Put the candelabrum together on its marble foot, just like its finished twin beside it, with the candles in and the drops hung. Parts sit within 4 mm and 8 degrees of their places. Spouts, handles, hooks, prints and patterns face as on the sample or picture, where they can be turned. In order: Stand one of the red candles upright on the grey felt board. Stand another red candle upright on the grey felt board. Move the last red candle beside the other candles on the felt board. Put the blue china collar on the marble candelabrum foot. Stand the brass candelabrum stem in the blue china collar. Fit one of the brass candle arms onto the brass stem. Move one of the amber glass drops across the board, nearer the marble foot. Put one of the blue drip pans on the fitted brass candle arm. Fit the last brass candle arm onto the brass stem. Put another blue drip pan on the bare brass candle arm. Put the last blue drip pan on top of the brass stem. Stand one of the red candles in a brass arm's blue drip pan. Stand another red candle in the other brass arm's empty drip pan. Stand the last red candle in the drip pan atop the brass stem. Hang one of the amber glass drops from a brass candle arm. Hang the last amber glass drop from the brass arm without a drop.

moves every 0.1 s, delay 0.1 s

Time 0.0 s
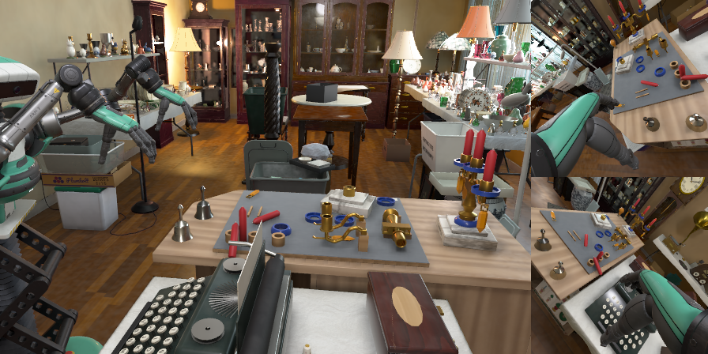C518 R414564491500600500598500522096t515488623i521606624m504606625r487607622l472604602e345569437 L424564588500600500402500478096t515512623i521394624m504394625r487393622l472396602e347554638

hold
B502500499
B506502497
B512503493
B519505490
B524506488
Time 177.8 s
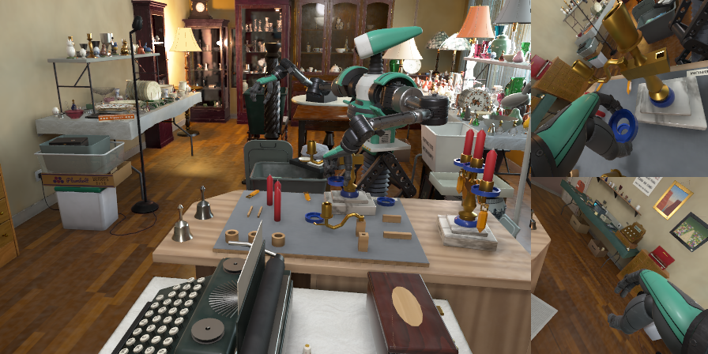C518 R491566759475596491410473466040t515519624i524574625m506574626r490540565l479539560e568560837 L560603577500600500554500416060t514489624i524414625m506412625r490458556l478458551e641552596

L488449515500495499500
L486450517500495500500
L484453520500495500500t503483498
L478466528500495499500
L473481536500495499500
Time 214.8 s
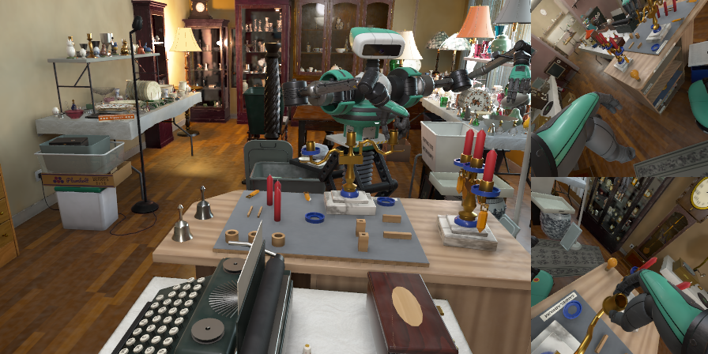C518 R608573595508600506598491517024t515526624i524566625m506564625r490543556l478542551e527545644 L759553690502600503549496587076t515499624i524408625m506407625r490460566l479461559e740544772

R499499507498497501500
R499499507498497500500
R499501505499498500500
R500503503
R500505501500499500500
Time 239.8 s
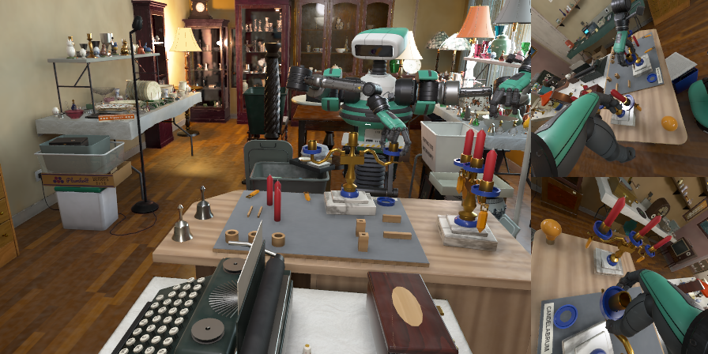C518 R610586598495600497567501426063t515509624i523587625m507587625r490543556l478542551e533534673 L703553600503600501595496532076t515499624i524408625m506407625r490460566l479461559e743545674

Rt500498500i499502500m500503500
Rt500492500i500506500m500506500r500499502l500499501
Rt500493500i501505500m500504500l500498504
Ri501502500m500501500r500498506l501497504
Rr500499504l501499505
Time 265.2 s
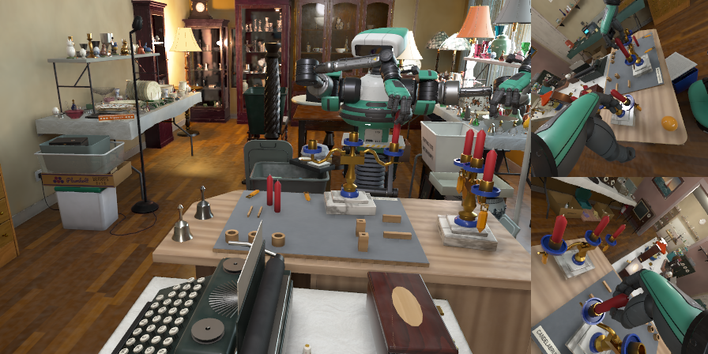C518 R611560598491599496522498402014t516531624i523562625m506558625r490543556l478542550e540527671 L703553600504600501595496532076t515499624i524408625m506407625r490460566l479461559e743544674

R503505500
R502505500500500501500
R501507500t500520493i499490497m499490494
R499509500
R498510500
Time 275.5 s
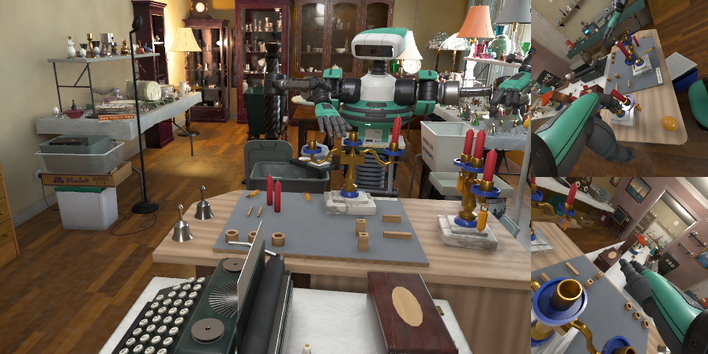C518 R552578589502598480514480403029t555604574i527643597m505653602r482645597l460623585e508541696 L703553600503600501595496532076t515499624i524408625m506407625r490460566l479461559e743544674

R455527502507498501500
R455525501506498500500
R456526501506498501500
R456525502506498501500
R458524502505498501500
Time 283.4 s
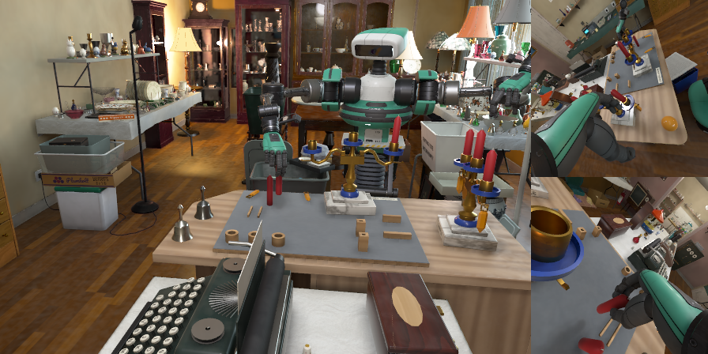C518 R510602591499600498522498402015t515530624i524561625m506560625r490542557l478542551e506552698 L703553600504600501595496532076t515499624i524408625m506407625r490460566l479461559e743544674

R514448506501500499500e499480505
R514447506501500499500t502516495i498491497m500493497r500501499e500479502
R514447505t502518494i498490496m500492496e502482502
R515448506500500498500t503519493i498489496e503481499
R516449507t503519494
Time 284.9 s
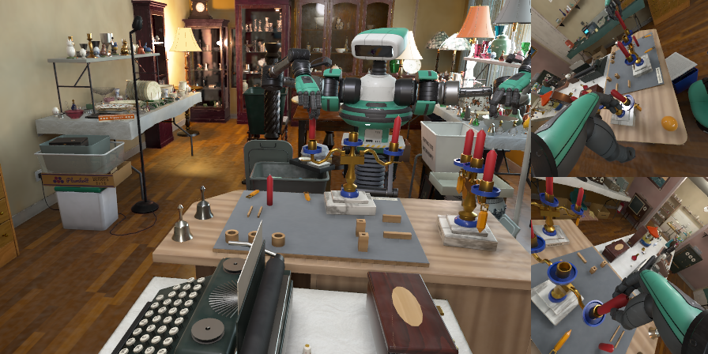C518 R538557603505600499521498402015t515531624i524561626m506559625r490543556l478542551e506535703 L703553600504600501595496532076t515499624i524408625m506407625r490460566l479461559e743544674

hold
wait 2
R499502501498500499500
R498503503497500498500
R498504503498500498500
R499505502499500498500
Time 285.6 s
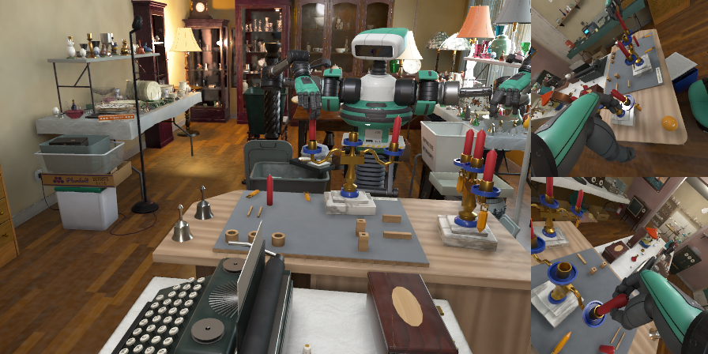C518 R538557603506600497521495402015t515531624i523561626m506559625r490543556l478542551e505537704 L703554600503600501595496532076t515499624i524408625m506407625r490460566l479461559e743544674

R499505500
R499505500e499499503
R498505500500500499500
R497503500500500498500
R496504500500500498500
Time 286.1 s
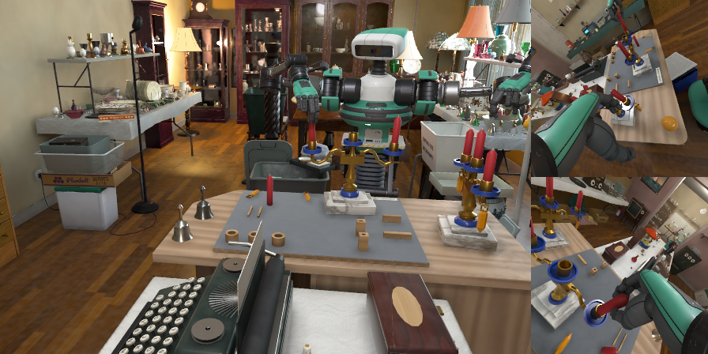C518 R538560604509600496521494402015t515531624i523561626m506559625r490543556l478542551e504537706 L703553600503600501595496532076t515499624i524408625m506407625r490460566l479461559e743544674

R496505500500500498500
R496506500
R497507500500500499500
R499507500
R500509500
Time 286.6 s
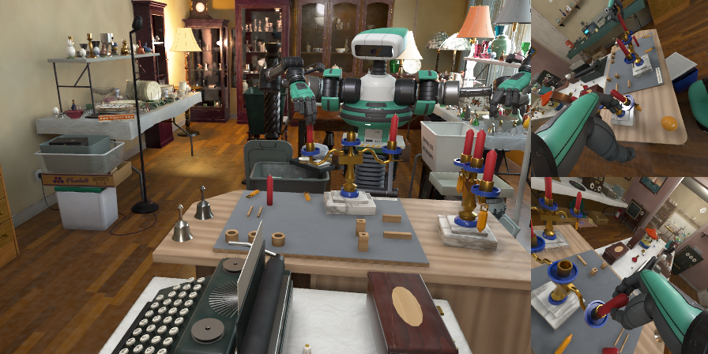C518 R536562604512599495521493403015t515531624i523561626m506559624r490543556l478542551e503539707 L703553600503600501595496532076t515499624i524408625m506407625r490460566l479461559e743544674

R501510500
R501512499501500501500
R500512499
R501513499501499501500
R501513499
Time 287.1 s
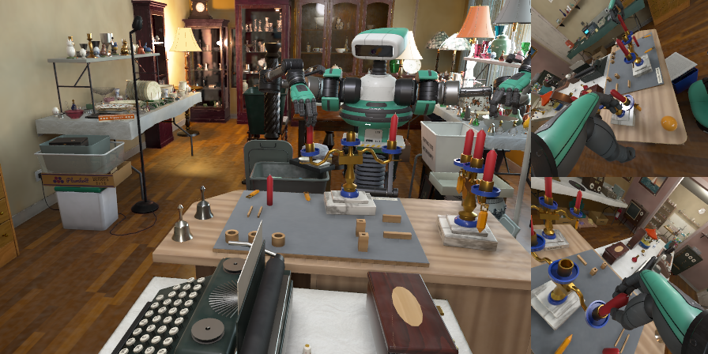C518 R536564604511599494521492403014t515531624i523561626m506559624r490543556l478542551e503539707 L703553600503600501595497532076t515499624i524408625m506407625r490460566l479461559e743544674

R499499500501500500500
R498497500
hold
hold
Rt503519494i498487495m500492498
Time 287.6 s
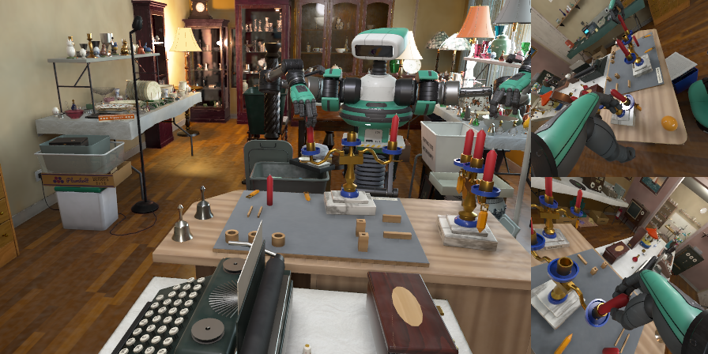C518 R536564603511599495521493403015t515531624i523561626m506560624r490543556l478542551e503540707 L703554600503600501595496532076t515499624i524408625m506407625r490460566l479461559e743544674

hold
hold
R503497501500500502500
R507494501500500504500
R506495501
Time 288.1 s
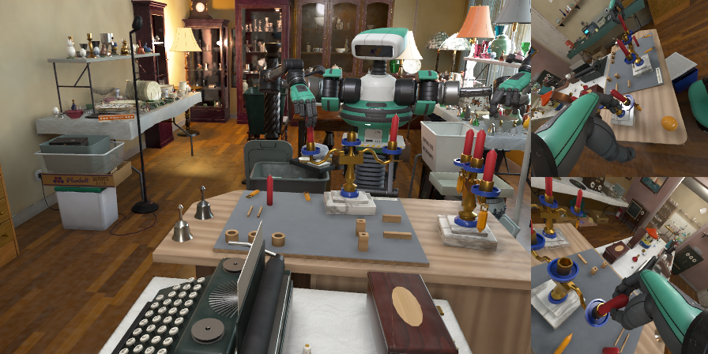C518 R536563604510599495521493403015t515530624i524561625m506559625r490543556l478542551e503539707 L703553600503600501595496532076t515499624i524408625m506407625r490460566l479461559e743544674

R502497501
hold
hold
hold
Rt502514496i499491497m500496498
Rt522527492i501510501m500504502r500500503
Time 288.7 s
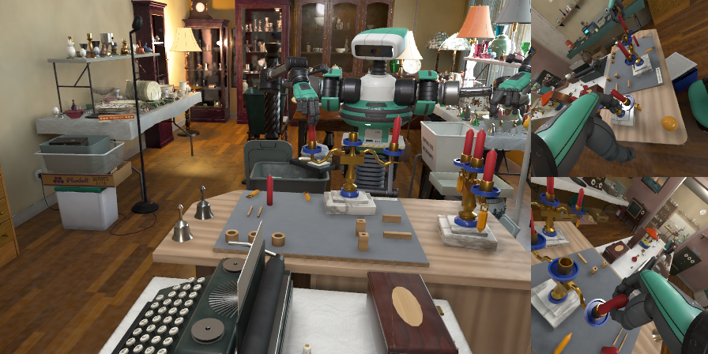C518 R538562604507600495522494403015t515530624i524561625m506559625r490543556l478542551e503538707 L703553600504600501595496532076t515499624i524408625m506407625r490460566l479461559e743544674

Rt539540482i504546496m501538506r500496527l502496511
Rt544551469i506569480m500575491r497524559l498505539
Rt525548460i501562471m498576479r491580552l487543551
Rt503537465i498531481m497547477r493601514l478582521
Rt493522479i497510492r497570485l484572495
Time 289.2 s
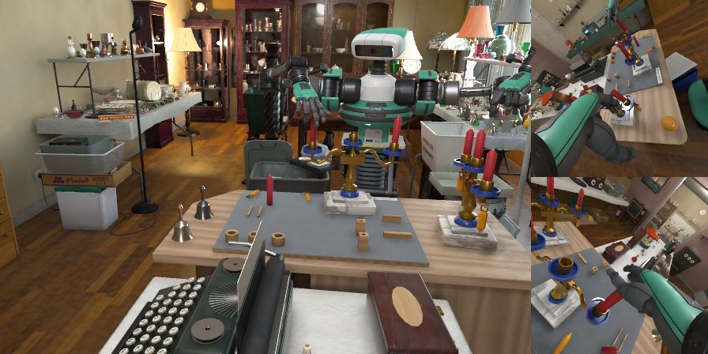C518 R538562604507600495522494403035t565588588i529636605m505639616r484593622l470564603e503538706 L703553600503600501595496532076t515499624i524408625m506407625r490460566l479461559e743544674

Rt495509491i499505494m499508492r500525485l493535485
Rt495504498m500507493r500510491l501508493
R502500498498501500500t497502499r499507493l501504495
R504500493495503500500t497501501
R506501488491504500500t499500501m500501498
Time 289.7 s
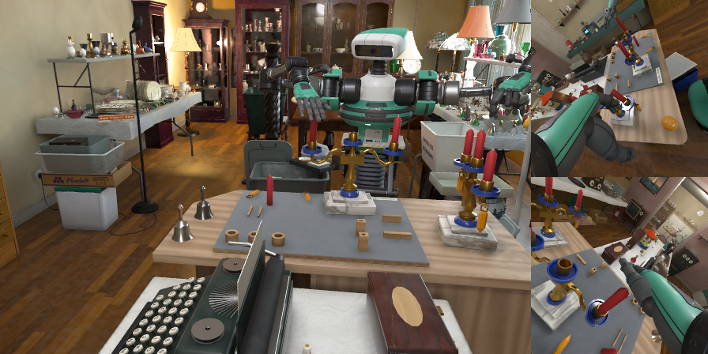C518 R538562603507599493520491402028t556604573i527641600m504654602r482644598l460621587e503538707 L703553600504600501595496532076t515499624i524408625m506407625r490460566l479461559e743544674

R508502484487505500500m500501498
R509505482485506500500t501499500m500500499
R509510481484507500500m500499501
R509513482485507500500t499500500
R508514484486505500500t499500500
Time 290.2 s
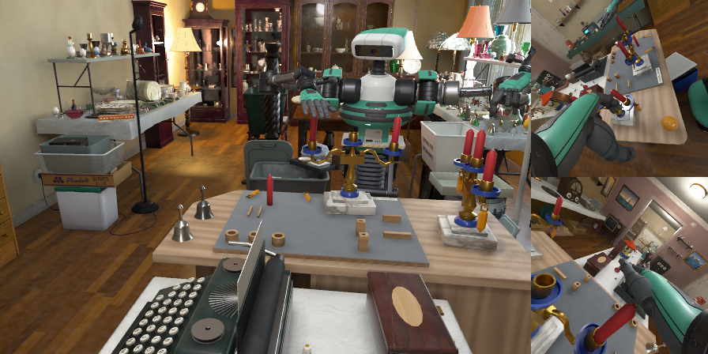C518 R542565593505594468509467406029t556603574i527641600m504654602r482645597l460623585e503541707 L703553600503600501595496532076t515499624i524408625m506407625r490460566l479461559e743544674

R507513487489504500500
R505512490491504500500e501505497
R504508493494502500500
R502503497497501500500
hold
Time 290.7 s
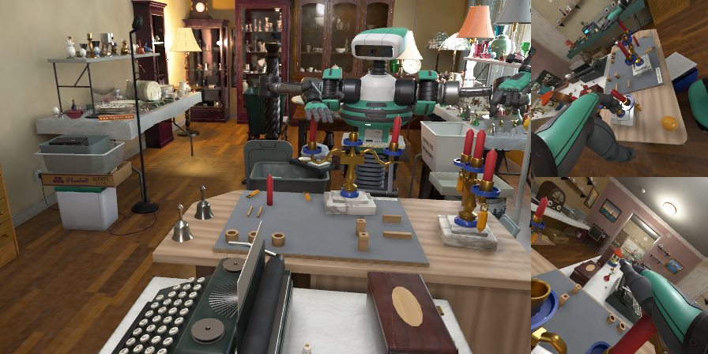C518 R545571586502588452504452412029t555604574i527641600m504653602r482645597l460623585e503545705 L703553600503600501595496532076t515499624i524408625m506407625r490460566l479461559e743544674

hold
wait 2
R499502501
R499505502500500501500
R499507503
R499507502
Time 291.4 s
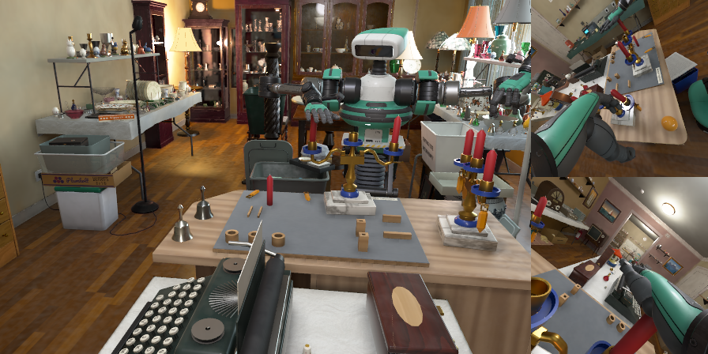C518 R545572586501588452504452412029t555604574i527641600m504653602r482645597l460623585e503545705 L703553600503600501595496532076t515499624i524408625m506407625r490460566l479461559e743544674

R500507502
R500508502501500501500
R499509502
R498509502500500500500
R497509503
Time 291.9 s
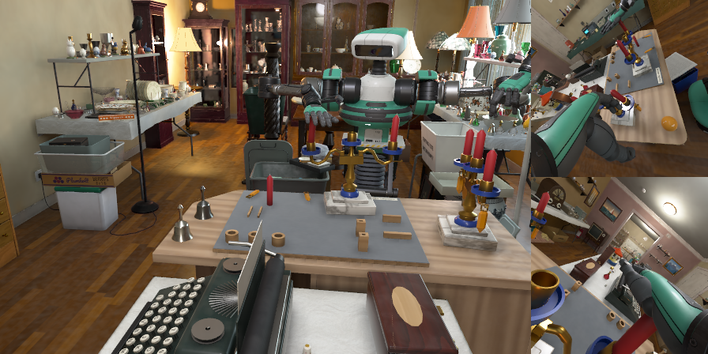C518 R544574588500588453504453412029t555604574i527641600m504653602r482645597l460623585e502546706 L703553600503600501595496532076t515499624i524408625m506407625r490460566l479461559e743544674

R497509504
R497509504
R495509504
R494511503
R493512501
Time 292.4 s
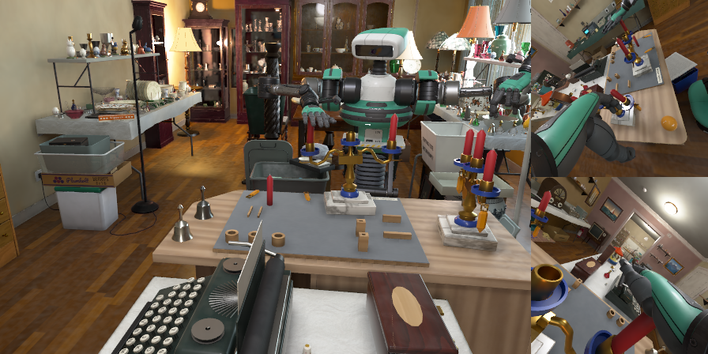C518 R542575590500588453505453412029t555604574i527641600m504653602r482645597l460623585e501547709 L703553600503600501595497533076t515499624i524408625m506407625r490460566l479461559e743544674

R493513500
R494513499
R495513498
R496514499
R497515499
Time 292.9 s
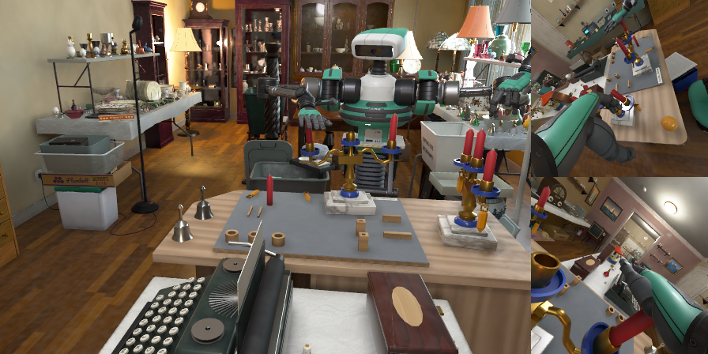C518 R539577591500588453505453412029t555604574i527641600m504653602r482645597l460623585e501548711 L703553600503600501595496532076t515499624i524408625m506407625r490460566l479461559e743544674

R497515499
R497515499
hold
R497515498
hold
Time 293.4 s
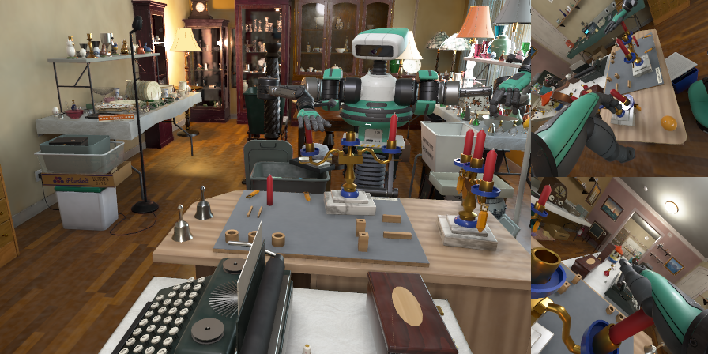C518 R539578591500589454505454411029t555604574i527641600m504653602r482645597l460623585e501548711 L703553600503600501595497532076t515499624i524408625m506407625r490460566l479461559e743544674

hold
R498517498
R498519498
R498521498
R497523498
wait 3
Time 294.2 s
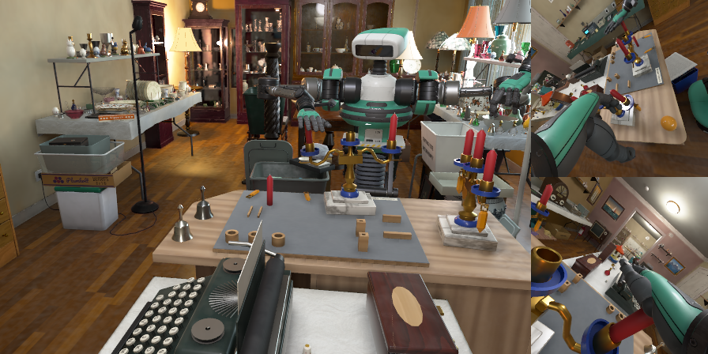C518 R539578592499589455506455411029t555604574i527641600m504653602r482645597l460623585e501548711 L703553601503600501595497532076t515499624i524408625m506407625r490460566l479461559e743544674

R500517496
R503511496
R505506496
R506501497
R507496498
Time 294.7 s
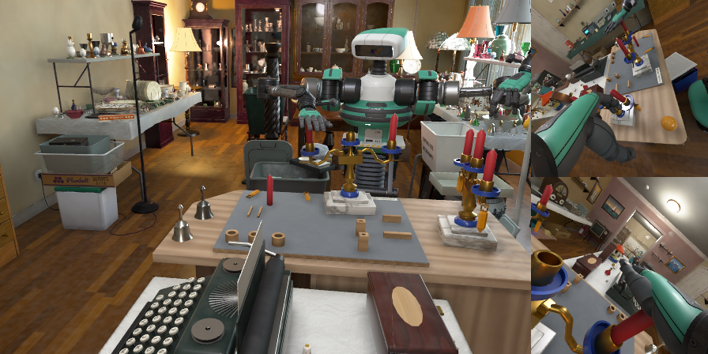C518 R540578591500589455505455411029t555604574i527641600m504653602r482645597l460623585e501548710 L703553600503600501595496532076t515499624i524408625m506407625r490460566l479461559e743544674

R508492499e500496500
R507488499
R505486500
R502486500
R501486500
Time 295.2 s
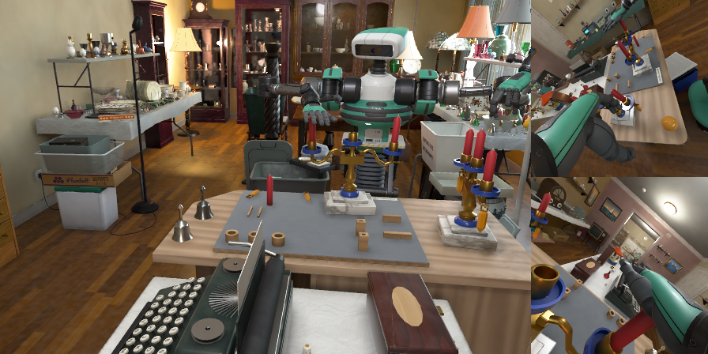C518 R544573591500588453504453412029t555604574i527641600m504653602r482645597l460623585e501546709 L703553600503600501595496533076t515499624i524408625m506407625r490460566l479461559e743544674

R500491500
hold
hold
hold
R488491496503499501500
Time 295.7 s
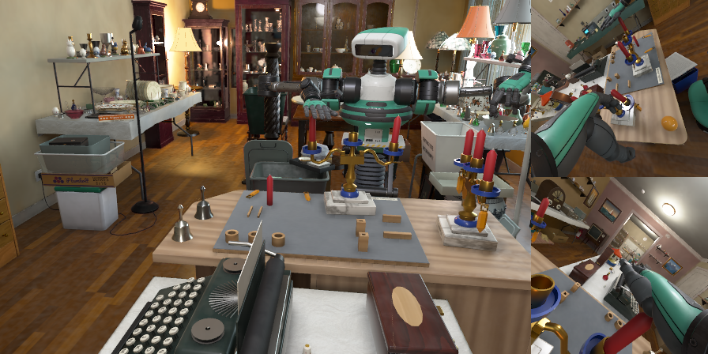C518 R544569591501588453504453412029t555604574i527641600m504653602r482645597l460623585e502545709 L703553600503600501595496532076t515499624i524408625m506407625r490460566l479461559e743544674

R475484493506498501500
R463487496510497501500
R455498501514496501500
R456516508514495501500
R463532514512495502500
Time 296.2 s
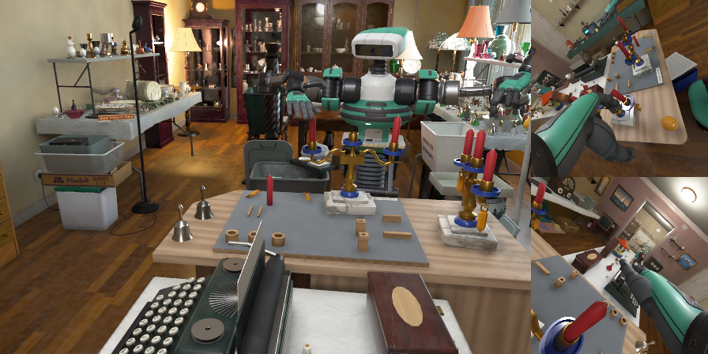C518 R527566590501595468510469406029t555604574i527641600m504653602r482645597l460623585e502542708 L703553600503600501595496532076t515499624i524408625m506407625r490460566l479461559e743544674

R468541518511496502500
R471542518510496501500
R472543518510497501500e497507506
R474543518510497501500
R476538516509497501500
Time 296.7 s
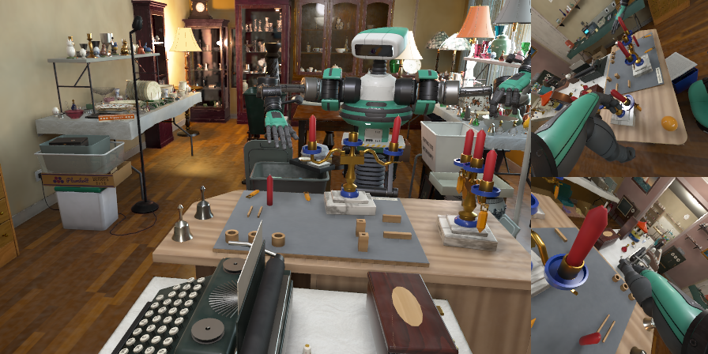C518 R510588600501599488518488402029t555604574i527641600m504653602r482645597l460623585e500547712 L703553600503600501595496532076t515499624i524408625m506407625r490460566l479461559e743544674

R479533513508497501500
R484524510506498501500
R490516507504499501500
R495508504
hold
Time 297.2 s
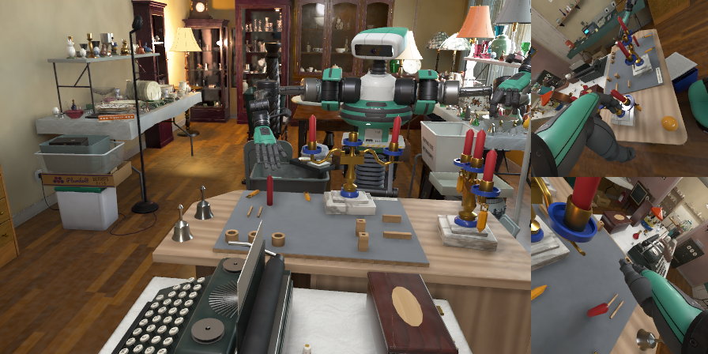C518 R501603607500600500522500402029t555604574i527642600m504653602r482645597l460623585e500550713 L703553600503600501595496532076t515499624i524408625m506407625r490460566l479461559e743544674

R500500500
hold
Ri500501499
Rt510493504i500497503m500498502r500498502
Rt523469520i499484514m501487511r501479516l500493507
Rt515440537i498475519m502474517r504428519l505460520
Rt481417545i498475517m502463518r507403484l515426502
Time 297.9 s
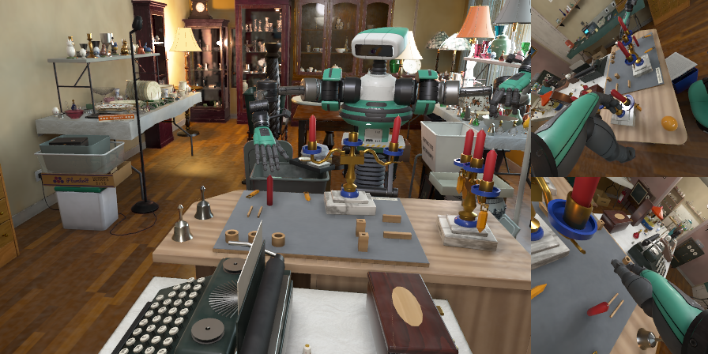C518 R501603607499600500521500402037t573586586i526631609m505644610r483630610l460617590e500550713 L703553600503600501595496532076t515499624i524408625m506407625r490460566l479461559e743544674

Rt441416530m501468512r506427454l517429469
Rt446443511m500481505r503471452l505461458
Rt472472499i499492503r501496477l506491475
Rt489489497l504500494
Rt495496499l502500496
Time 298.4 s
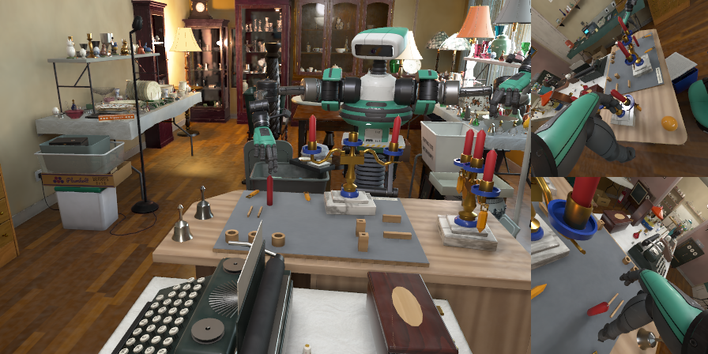C518 R501603607499600500521500402096t520490624i524608623m506607625r490541567l477538563e500550713 L703553600503600501595496532076t515499624i524408625m506407625r490460566l479461559e743544674

R500503501t496508501i500490502m500494500
R500508501t498511501i500485501m500489500
R500511500t499513501i500485501m500487500
R500511500t499511500i500488500m500488500
R500508500t500511500i500488500m500488500
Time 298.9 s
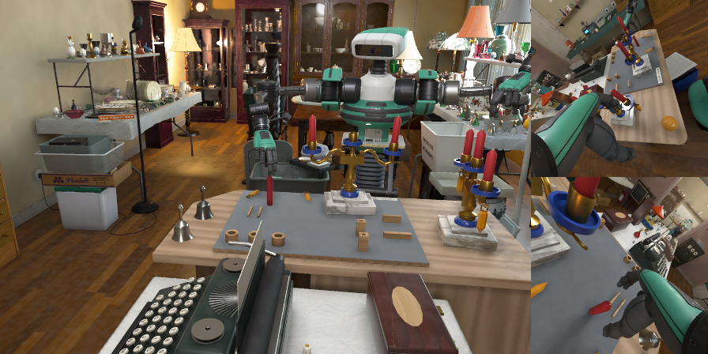C518 R501606607499600500521500402076t515501625i523590625m506594625r490540567l479539560e500551713 L703553600503600501595496532076t515499624i524408625m506407625r490460566l479461559e743544674

Rt500512500i500488500m500488500
Rt500512500i500495500m500488500
Rt500503500i500496500m500495500
Rt500502500m500495500
Rt500498500i500499500m501500500
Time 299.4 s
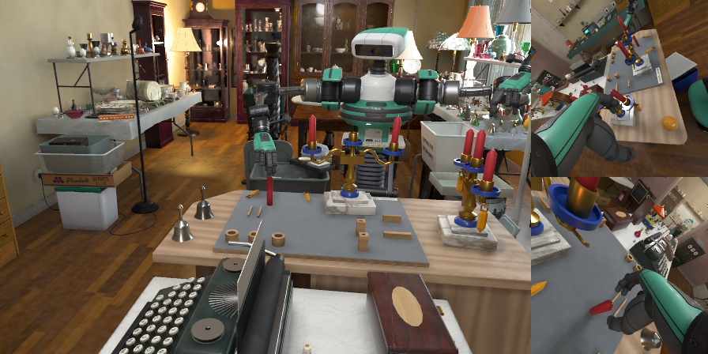C518 R501608607499600500521500402048t515515625i523577625m506579625r490540567l479539560e500552713 L703553600503600501595496532076t515499624i524408625m506407625r490460566l479461559e743544674

Rt500505500i500498500m500497500r500500499l500501499
Rt500500499i500499500m500499500l500501500
R501504500t500502500i500499500
R501509499t500508499i500496499m500496499r500500499l501500499
R501514499t500502500i501500500m500499500r500500501l501500500
R501516500i500501500r500500501
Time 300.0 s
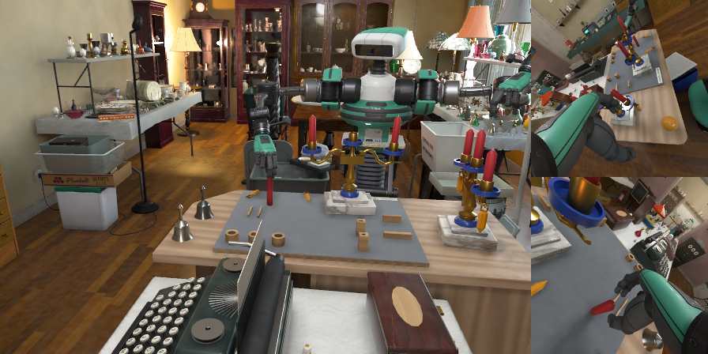C518 R501611606499600500521500402038t515521624i524573625m506574625r490540565l479539559e500552712 L703553600503600501595496532076t515499624i524408625m506407625r490460566l479461559e743544674

R501517500499500500500l500500501e500502499
R500517500e500502498
R500515500e501503498
R500513500
R500509500
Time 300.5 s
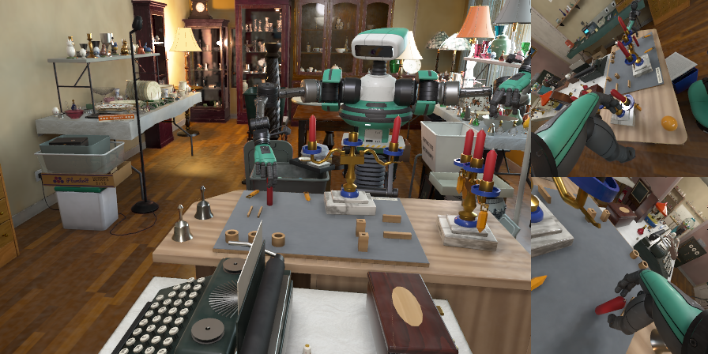C518 R501619606499600499521499402042t515519624i523575625m506575625r490540566l479539560e501555711 L703553600503600501595496532076t515499624i524408625m506407625r490460566l479461559e743545674

hold
hold
hold
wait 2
R500499501
hold
